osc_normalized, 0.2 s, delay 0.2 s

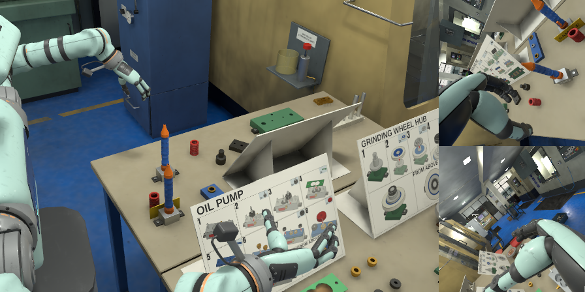R 454 -357 1327, 58 81 -7, 81 -59 -7, 81, tips 13 -10 103, 18 89 104, 3 90 105. L 388 457 1123, 24 24 -94, -71 70 0, 48, tips 13 -9 104, 20 -69 105, 5 -70 105. Base. Camera 148 -716 1788, 34 74 -59, 92 -38 6

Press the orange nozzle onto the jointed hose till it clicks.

done
